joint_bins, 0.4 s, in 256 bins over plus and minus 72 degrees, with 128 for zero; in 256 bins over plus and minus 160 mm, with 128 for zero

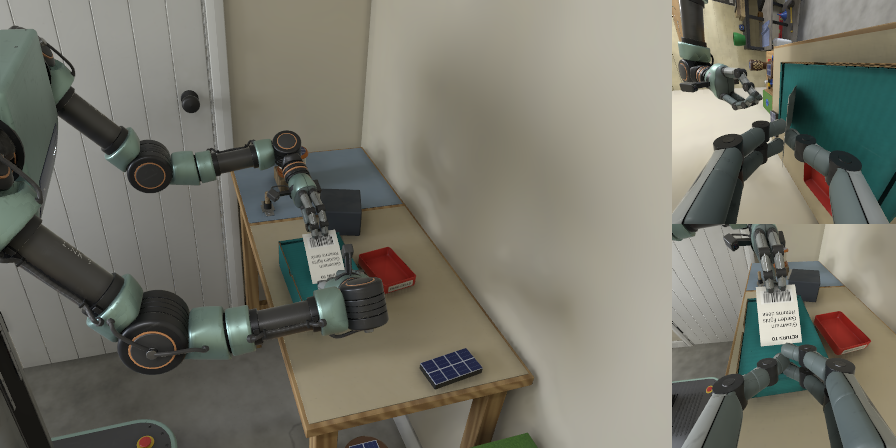R joints 34 11 64 68 -92 4, 614 -129 134, 11 85 -51, 99 -10 5, 0, tips 0 -3 144, 12 5 146, -12 6 146. L joints 34 0 63 63 -87 -84, 617 33 139, 10 -88 -45, -1 46 -89, 0, tips 0 8 145, 12 -5 146, -12 -6 146. Torso joints 762. Base. Camera 335 -926 836, 26 79 -56, 96 -29 4

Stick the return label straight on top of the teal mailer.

128 128 128 128 128 128 1 128 128 128 128 128 128 128 128 128 129 127 123 120 130 123 0 128 128 128 128 128 128 128 128 128 128 128 128 128
